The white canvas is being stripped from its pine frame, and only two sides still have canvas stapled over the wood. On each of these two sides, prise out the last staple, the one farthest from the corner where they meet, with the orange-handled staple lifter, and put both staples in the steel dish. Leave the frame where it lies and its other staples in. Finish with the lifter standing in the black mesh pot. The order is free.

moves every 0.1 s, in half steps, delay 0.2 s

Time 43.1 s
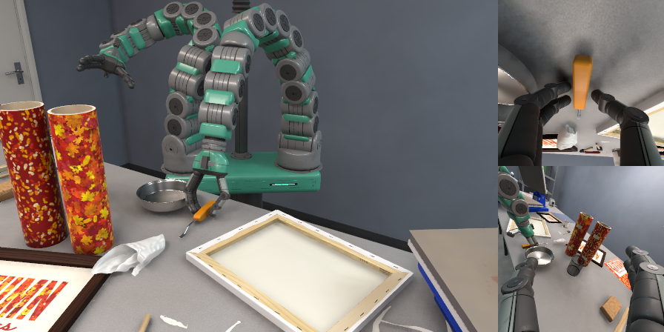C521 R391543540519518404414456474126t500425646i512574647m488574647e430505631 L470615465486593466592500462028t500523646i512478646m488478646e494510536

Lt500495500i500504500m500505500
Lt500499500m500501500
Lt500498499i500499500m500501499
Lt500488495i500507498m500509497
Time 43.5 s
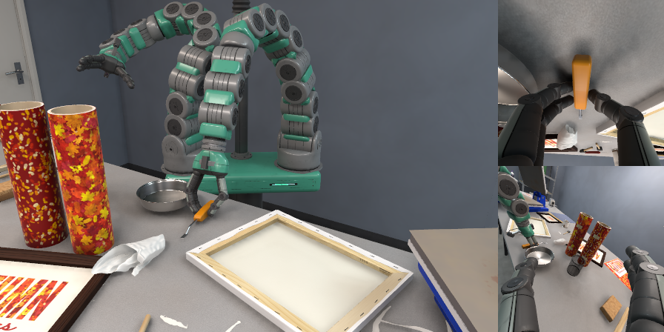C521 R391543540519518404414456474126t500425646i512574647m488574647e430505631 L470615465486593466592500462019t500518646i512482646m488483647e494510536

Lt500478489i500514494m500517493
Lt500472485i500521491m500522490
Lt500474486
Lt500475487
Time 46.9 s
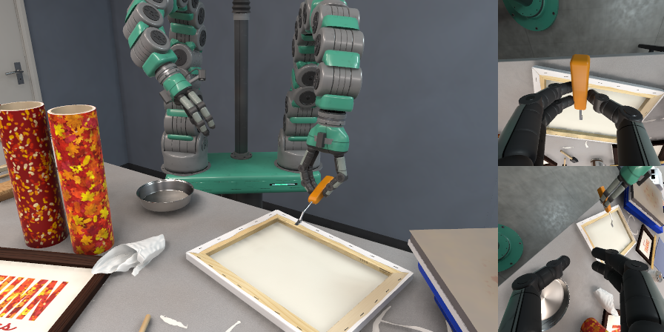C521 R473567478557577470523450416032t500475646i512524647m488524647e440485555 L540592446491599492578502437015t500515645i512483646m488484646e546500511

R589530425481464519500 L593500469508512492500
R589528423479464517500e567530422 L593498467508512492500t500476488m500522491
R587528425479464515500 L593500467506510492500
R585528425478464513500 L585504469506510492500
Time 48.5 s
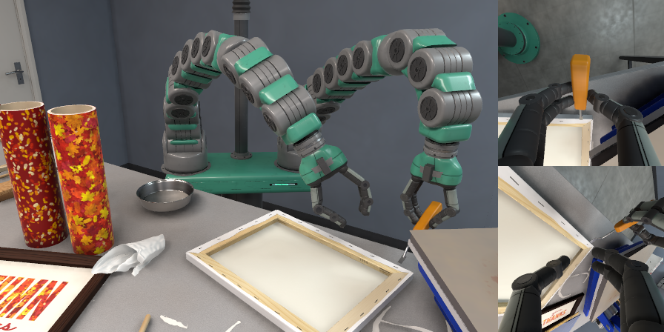C521 R550593417554581477584447509032t500475646i512524647m488524647e483523488 L590599426502600505566502425015t500515645i512483646m488484646e572524483

R545536481
R532528487498502498500
R518518491
R508504492
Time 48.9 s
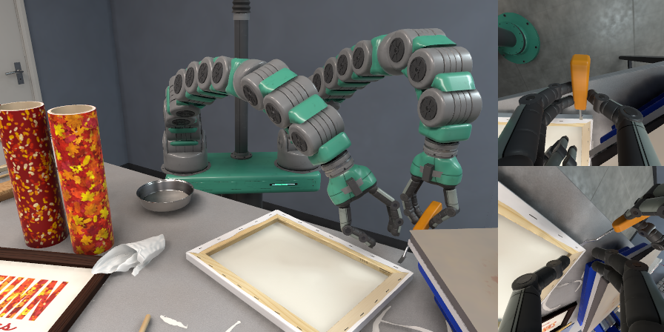C521 R563601412555581477584446510032t500475646i512524647m488524647e490536480 L590599426502600505566502425015t500515645i512483646m488484646e572524483

R502500496
hold
hold
R508502496500500498500 L496500496502500498500
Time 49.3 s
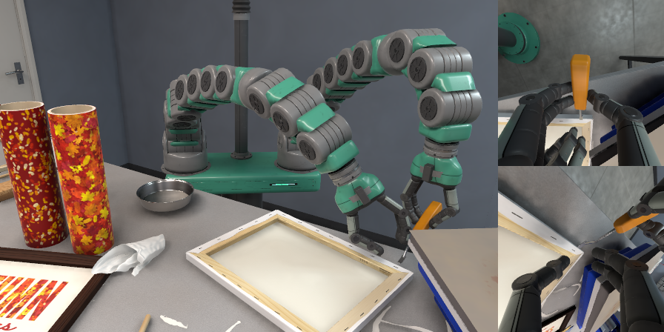C521 R566603411555580476583446510032t500475646i512524647m488524647e491539479 L590599425502600505566502425015t500515645i512483646m488484646e572524483

R518504495500502496500 L492498494504500496500
R526508491500502494500 L490498492506500494500
R532512491500502494500 L488502490506500494500
R528516491500502496500 L488504490504500496500t500476489i500521491
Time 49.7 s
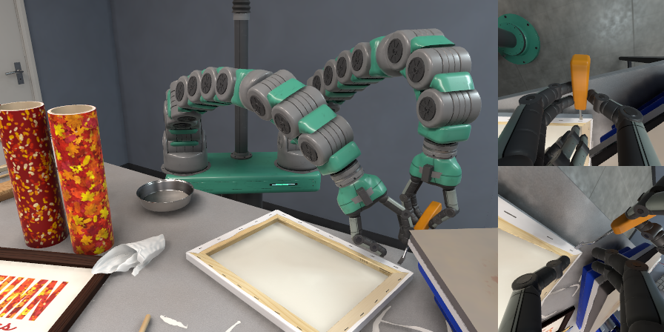C521 R568604410556579475583444509032t500475646i512524647m488524647e492541478 L589598425503600506566502425015t500515645i512483646m488484646e571525481

R522514495500502496500 L490500492
R512512496 L492502496
R506512498 L496504498
R502510500 L498502498
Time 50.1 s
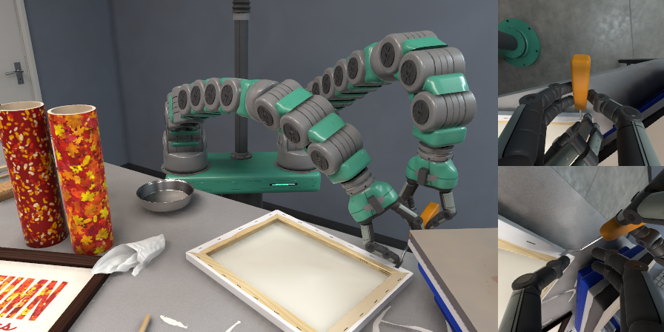C521 R573606408558577475581442508032t500475646i512524647m488524647e494546476 L587598423506599509566502425015t500516645i512484646m488484646e568529478

R502510502
hold
Rt500497501
hold
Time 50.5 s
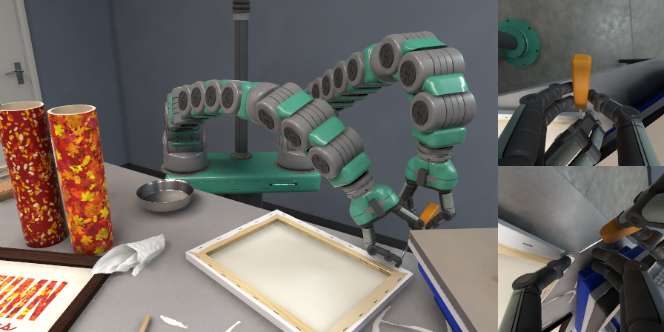C521 R574608408558577474581442508030t500477644i512524647m488524647e495547476 L586599422506599509566502425015t500516645i512484646m488485646e568530477

Rt500496502
hold
Rt500495502 L496502500
R502508504
L498506502498502502500
Rt500494502 L500510504496502506500
L504512504492500510500
Rt500493502 L506512504488500514500
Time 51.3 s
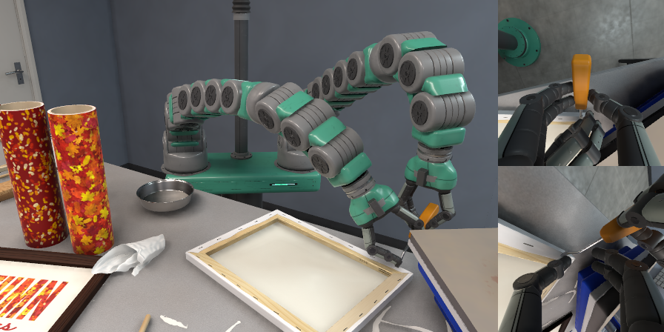C521 R574608408558577474581442508030t500477645i512524647m488524647e495547476 L586599423506599508566502425015t500516645i512484646m488485646e568529478

L506516508488502514500
Rt500493502 L506516506486502514500
Rt500493502 L504516506486500514500
Rt500492502 L504516506486500514500
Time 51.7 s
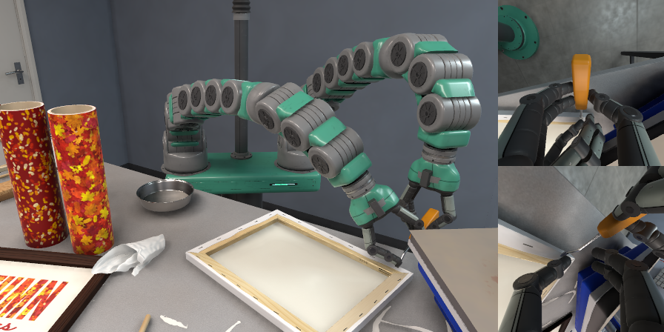C521 R574608408558577474581441508030t500477645i512524647m488524647e495547476 L588602424498600501566503425015t500516645i512484646m488485646e573524483

L506518504486500514500
L506518506488500514500
Rt500493501 L504516504488502514500
L504514504488500514500
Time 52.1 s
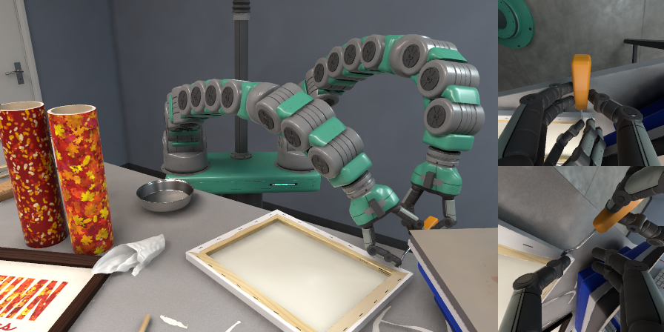C521 R574608408558577474581441508032t500475646i512524647m488524647e495547476 L589606425487599491566502425015t500516645i512484646m488485646e580522490

L502514504490500510500t500474487m500519491
L502512504492500508500
hold
hold
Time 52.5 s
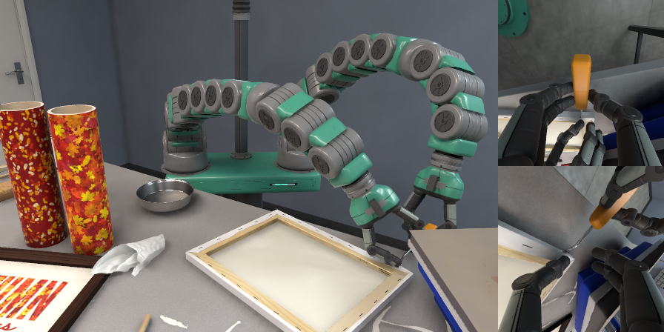C521 R574608408558577474581441508032t500475645i512524647m488524647e495547476 L589609426478596483566501425015t500516645i512484646m488485646e586522495

hold
R498500502
R494492506
R480478509 L502500502
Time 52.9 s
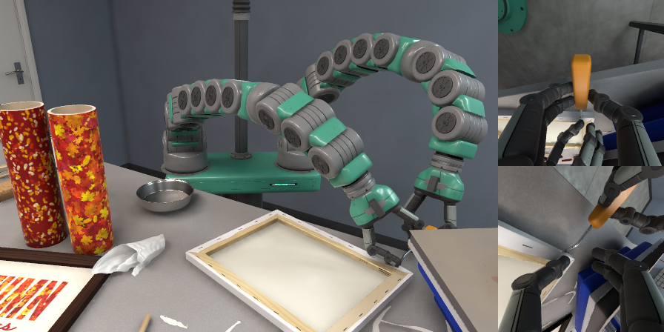C521 R574608408558577474581441508032t500475645i512524647m488524647e495547476 L589610426477595481566501425015t500516645i512484646m488485646e588522496

R466466513 L508498506
R449458518t500504499 L512492512
R439456522t500506499 L514484514502500498500
R425450521 L514472512506500492500
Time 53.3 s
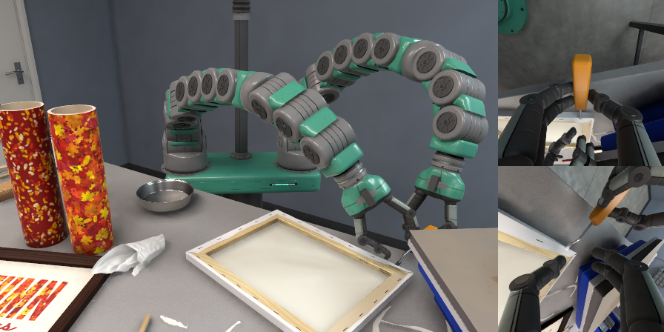C521 R569602410559577475581441508038t500469647i512524647m488524647e492541479 L590609427477595481566501424015t500516645i512484646m488485646e588522497

R417454523 L514460510510500488500
R409452523 L512450510512500486500
R413454521 L510450510512500488500
R429464518 L508462508510500490500
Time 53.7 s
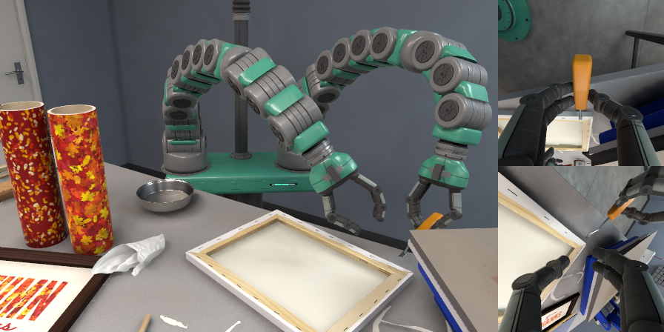C521 R552592415559577474580441508033t500474646i512524647m488524647e484526487 L593603430482597486566501424015t500516645i512484645m488485646e587518498

R449474514 L506474504506500492500
R472486507 L502488502504500496500
hold
hold
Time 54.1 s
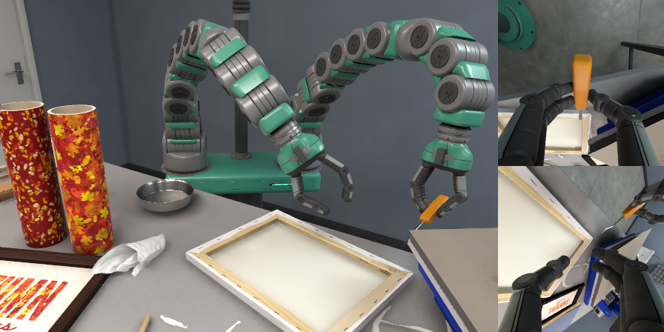C521 R538585419559577474580441508032t500475646i512524647m488524647e475516493 L595595431489599491566501425015t500516645i512484645m488485646e583515496

hold
L500500500
L498500498
L492508488502500498500
L487516474
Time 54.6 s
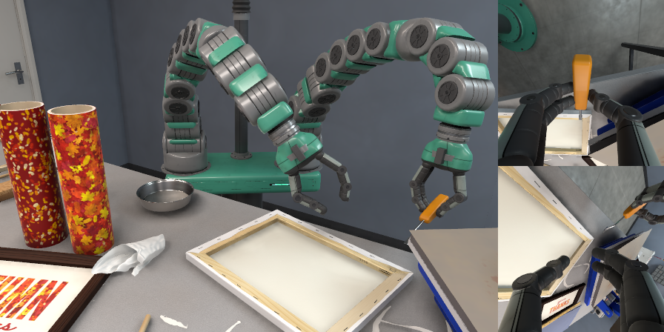C521 R538585419559577475581441508032t500475646i512524647m488524647e474515494 L595595431489599492566501425015t500516645i512484645m488485646e583515496

L479522461504500496500
L475522457504498494500
L477524463
L483524473502500498500
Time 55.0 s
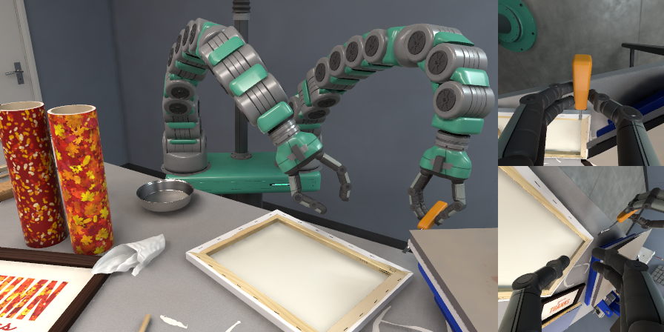C521 R538585419558577475581441508032t500475646i512524647m488524647e475515494 L593598426490599494566502425015t500516645i512484645m488485646e580520490

L489516484500500498500
L492514494
L492508504
L486502512
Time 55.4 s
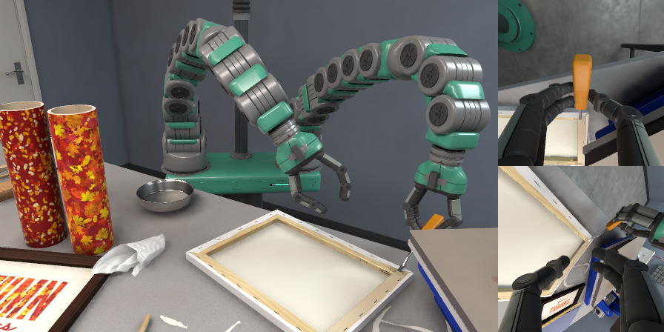C521 R538585419559577475581441508032t500475646i512524647m488524647e475515494 L589603420493600496566502425015t500516645i512484645m488485646e576526483

L483498517
L481498519
L481500519
L481500519
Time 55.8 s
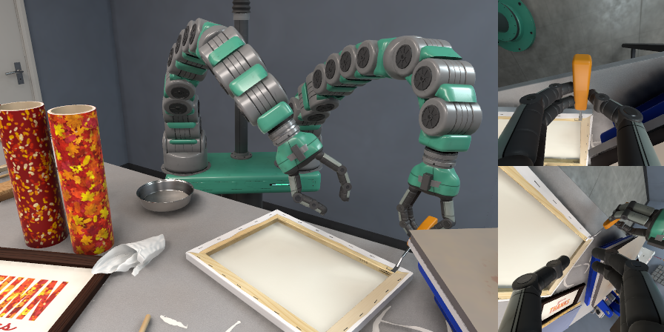C521 R538585419559577475581441508032t500475646i512524647m488524647e474515493 L586604422493600496566501425015t500516645i512484645m488485646e575523485

L481500521
L479500521
L481498517
L481500517
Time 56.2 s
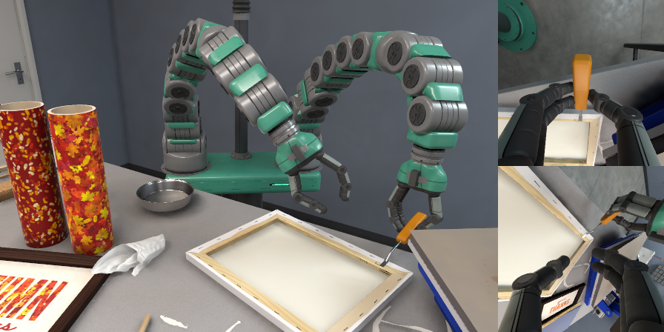C521 R538585419559577475581441508032t500475646i512524647m488524647e474515493 L582604427493600496566502425015t500516645i512484646m488485646e572519489

L481502521
L481500521
L483496517
L485496516
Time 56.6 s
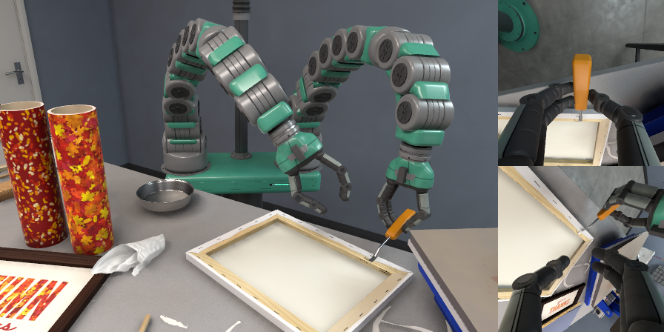C521 R538585419559577475581441508032t500475646i512524647m488524647e474515493 L578604431493600496566501425015t500516645i512484646m488485646e570516493

L496490508
L506480500498500502500
L514470498496500506500
L516468501496500508500
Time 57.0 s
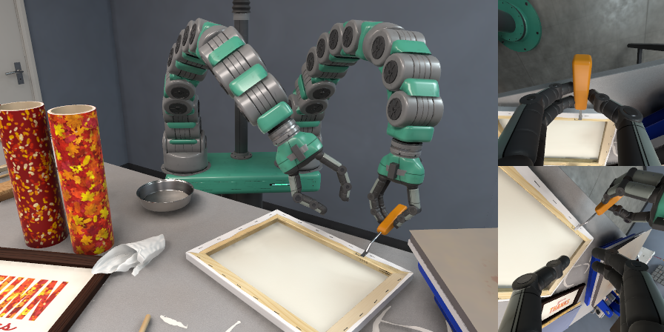C521 R538585419559577475581441508032t500475646i512524647m488524647e474515493 L575603434493600496566501425015t500516645i512484645m488485646e568513496

L512480502496500504500
Lm500519492
hold
L500498500
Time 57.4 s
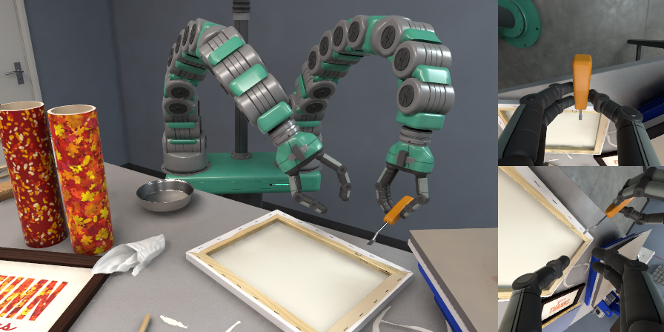C521 R538585419559577475581441508032t500475646i512524647m488524647e475515493 L578597434489599492566501425015t500516645i512484645m488485646e572511499

hold
L500500500
R492498504 L492498502500498500500
R480494507500502504500 L480494507500496502500
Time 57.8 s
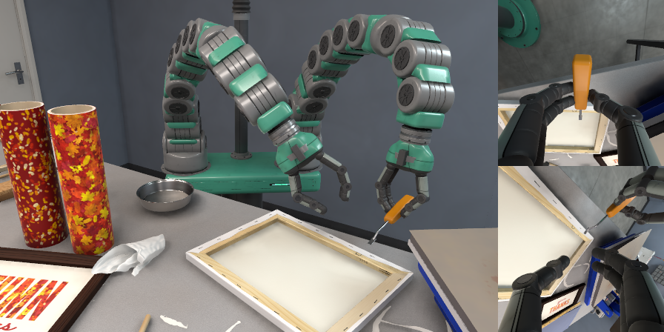C521 R538585419559577475581441508032t500475646i512524647m488524647e475515493 L578597434489599492566501425015t500516645i512484645m488485646e572511499

R457486517498504508500 L455486515498492504500
R433478526498508512500 L431480522496488504500
R413472533499510516500 L411478527494486504500
R407472537499510518500 L401488533494484506500e434466546
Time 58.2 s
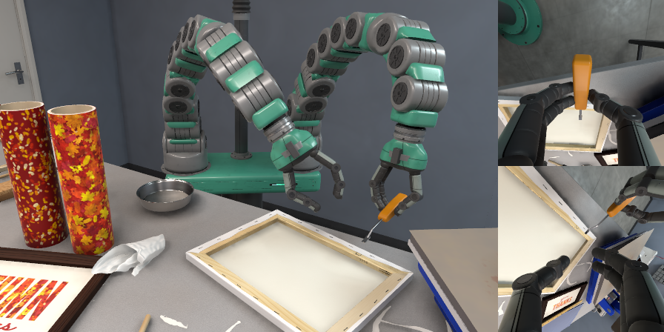C521 R533584421556578473582443507032t500475646i512524647m488524647e473512497 L573596436488599491569502427015t500516645i512484645m488485646e570509501

R403474541499510520500e490460566 L397494531492482506500e430470546
R399484543499510520500 L397506531494480506500
R398488545499512520500 L393506528494482506500
R402500549501512520500 L395508528494482506500
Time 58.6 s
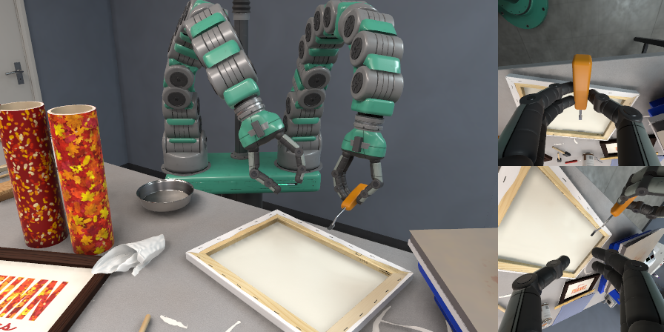C521 R513578428545584469589453501032t500475646i512524647m488524647e469502510 L552593442487598485577500436015t500516645i512484645m488485646e556501511

R402502551501512520500 L393510530494482506500
R400506553503512520500 L395508528492482504500
R400504553501510520500 L395508530492484504500
R400508551501510520500e504492550 L393508528492484506500
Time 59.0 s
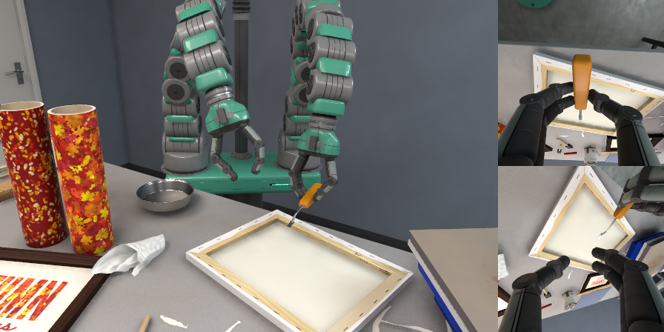C521 R492577439530589465594466494032t500475646i512524647m488524647e467496523 L529595448486596478585500448015t500516645i512484645m488485646e540499520

R400506553503512520500 L393508528492482504500
R402506551503512520500 L395510528492482504500e402510547
R400506551503512520500 L395514528494484504500
R400506553503512520500 L397520523494488504500
